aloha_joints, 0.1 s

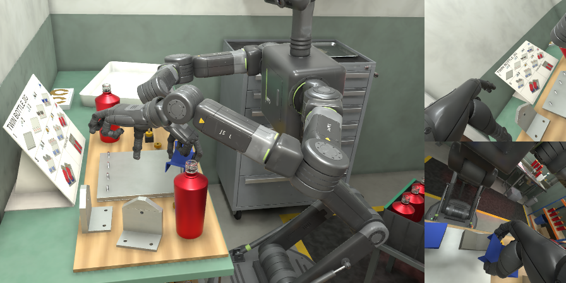R joints 88 3 -82 77 114 -89 -81, 387 89 120, 9 -1 -100, -90 42 -9, 52, tips 15 12 125, 23 79 126, 6 79 126, -10 42 56, -22 42 51. L joints 92 68 -70 100 90 -45 3, 573 281 287, 36 -22 -91, -78 46 -42, 96, tips 16 12 123, 24 -105 124, 6 -106 125, -10 -40 66, -21 -39 60. Torso joints 252. Base. Camera 545 1196 762, -19 -87 -46, -98 19 5
[1.603, 1.186, -1.225, 1.750, 1.567, -0.793, 0.048, 1.00, 0.016, 0.012, 0.123, 0.024, -0.105, 0.124, 0.006, -0.106, 0.125, -0.010, -0.040, 0.066, -0.021, -0.039, 0.060, 1.543, 0.060, -1.439, 1.341, 1.987, -1.561, -1.421, 0.54, 0.015, 0.012, 0.125, 0.023, 0.079, 0.126, 0.006, 0.079, 0.126, -0.010, 0.042, 0.056, -0.022, 0.042, 0.051, 0.252, 0.000, 0.000, 0.000]

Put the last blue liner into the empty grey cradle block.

[1.603, 1.186, -1.225, 1.750, 1.566, -0.794, 0.049, 1.00, 0.016, 0.012, 0.123, 0.024, -0.106, 0.125, 0.006, -0.107, 0.125, -0.010, -0.040, 0.066, -0.021, -0.039, 0.060, 1.533, 0.076, -1.448, 1.401, 1.980, -1.631, -1.521, 0.39, 0.016, 0.033, 0.122, 0.022, 0.069, 0.124, 0.006, 0.068, 0.123, -0.011, 0.042, 0.056, -0.021, 0.042, 0.051, 0.252, 0.000, 0.000, 0.000]
